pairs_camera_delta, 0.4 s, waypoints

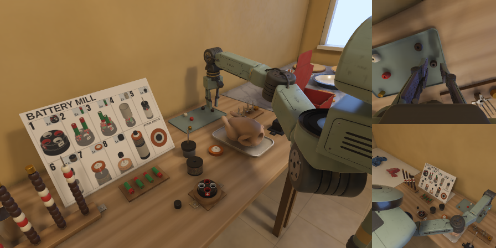R 140 -106 1085, 5 86 50, 93 -22 29, 28. Base. Camera 510, -5 -86 -50

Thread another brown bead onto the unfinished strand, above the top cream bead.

position x=+1 y=+17 z=+10 rotation rx=+0.1 ry=+0.0 rz=+0.0 | base forward=+0 left=+0 turn_left=+0.0
